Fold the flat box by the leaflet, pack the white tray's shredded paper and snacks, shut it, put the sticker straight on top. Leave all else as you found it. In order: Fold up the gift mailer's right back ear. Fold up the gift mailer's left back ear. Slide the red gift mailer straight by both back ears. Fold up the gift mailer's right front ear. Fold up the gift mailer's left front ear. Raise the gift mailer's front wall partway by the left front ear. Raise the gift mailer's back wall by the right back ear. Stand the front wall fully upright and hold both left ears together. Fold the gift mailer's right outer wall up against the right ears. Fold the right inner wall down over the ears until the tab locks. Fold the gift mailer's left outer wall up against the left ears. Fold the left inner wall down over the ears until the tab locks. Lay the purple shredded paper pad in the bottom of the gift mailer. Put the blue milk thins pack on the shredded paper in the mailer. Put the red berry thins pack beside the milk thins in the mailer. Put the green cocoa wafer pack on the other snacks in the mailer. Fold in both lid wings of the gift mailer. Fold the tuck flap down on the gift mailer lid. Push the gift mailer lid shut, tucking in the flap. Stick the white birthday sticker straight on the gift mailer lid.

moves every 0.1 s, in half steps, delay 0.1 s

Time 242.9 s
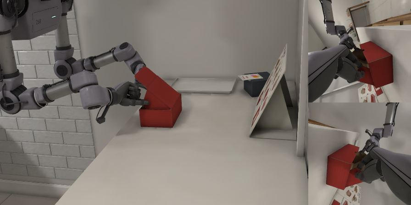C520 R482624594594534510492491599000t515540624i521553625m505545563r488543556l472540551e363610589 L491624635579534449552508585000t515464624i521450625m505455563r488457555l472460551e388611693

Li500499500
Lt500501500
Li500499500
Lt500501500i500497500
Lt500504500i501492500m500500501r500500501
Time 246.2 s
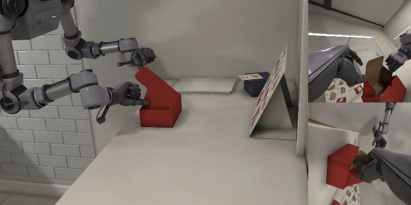C520 R482624595594533510492492599000t515540624i521553625m505545563r488543556l472540551e363610589 L482605651527542413474590535016t515475624i522431625m505456574r489460566l473462559e393597737

L502486482462498552500
L506488472462498552500
R500502500 L507490467465498552500
L504492471472498540500
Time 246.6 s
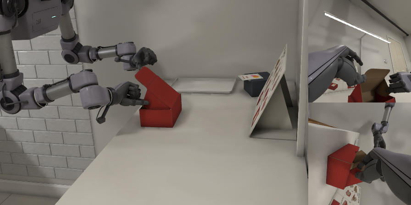C520 R482624595594533510492492599000t515540624i521553625m505545563r488543556l472540551e363610589 L482601645514522404436576508016t515475624i522431625m505456574r489460566l473462559e388603727

L502494484484498520500
L501498497
hold
hold
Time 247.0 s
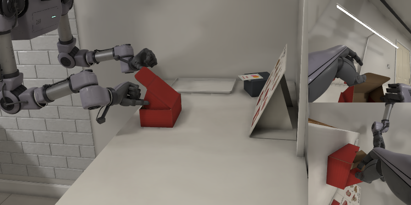C520 R482624595594533510492492599000t515540624i521553625m505545563r488543556l472540551e363610589 L482600643513517402429571503016t515475624i522431625m505456574r489460566l473462559e386604723

hold
hold
L498500501
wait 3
L502504482502500503500t500498500i500503500
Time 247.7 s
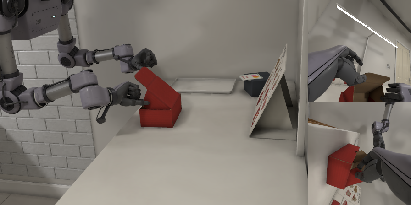C520 R482624595594533510492492599000t515540624i521553625m505545563r488543556l472540551e363610589 L482600643513517402430571503016t515475624i522431625m505456574r489460566l473462559e386604723

L507508464502500506500t500497500i500504500
L509510456i500504500
L507510460t500497500i500504500
L503510469t500497500i500504500
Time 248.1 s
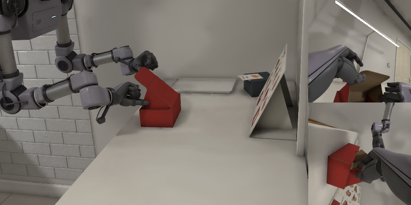C520 R482624594594533510492492599000t515540624i521553625m505545563r488543556l472540551e363610589 L483602636513518402428569503012t515473624i522435625m505456574r489460566l473462559e385607713

L502508477t500497500i500504500
L502506484t500497500i500505500
L502504489t500497500i500505500
Lt500497500i500505500
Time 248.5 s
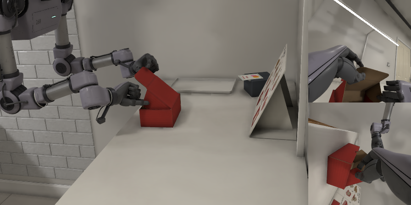C520 R482624595594533510492492599000t515540624i521553625m505545563r488543556l472540551e363610589 L484603631513518402428569503005t515469624i522440626m505456574r489460566l473462559e384609704

Lt500497500i500505500
Lt500497500i500505500
Lt500497500i500505500
Lt500497501i500505500
